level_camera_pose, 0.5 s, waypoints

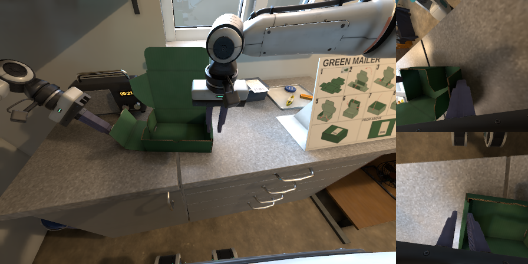R 53 322 321, 2 99 14, -100 1 3, 23. L -289 357 326, 62 78 -2, -78 62 1, 0. Base. Head -5 47. Camera 410, 0 73 68, 100 0 0
R513581330502599514400501503023 L428589331562578498422562501000 B500500500 E500500

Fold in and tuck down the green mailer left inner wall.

R514584331503599514400502503024 L437583332570572498428570500060
